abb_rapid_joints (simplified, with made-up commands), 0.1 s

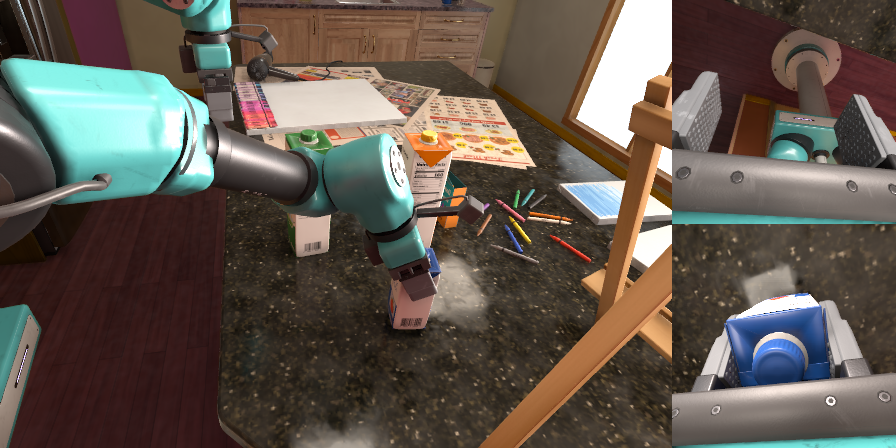R joints -20 46 87 -56 43 73, 776 -78 104, 45 -14 -88, -28 -96 0, 53. L joints -13 15 100 -21 71 20, 548 280 249, 0 0 -100, 0 -100 0, 94. Camera 504 -441 512, 29 75 -60, 94 -33 5
T_ROB_R: MoveAbsJ [-20.4,46.1,87.4,-55.5,42.8,73.1], v10, fine, tool0;
T_ROB_R: g_MoveTo 53.1;
T_ROB_L: MoveAbsJ [-12.7,15.1,99.5,-20.6,71.1,20.4], v10, fine, tool0;
T_ROB_L: g_MoveTo 94.0;

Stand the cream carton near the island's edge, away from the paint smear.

T_ROB_R: MoveAbsJ [-21.0,45.4,86.2,-53.8,44.2,71.3], v100, fine, tool0;
T_ROB_R: g_MoveTo 49.7;
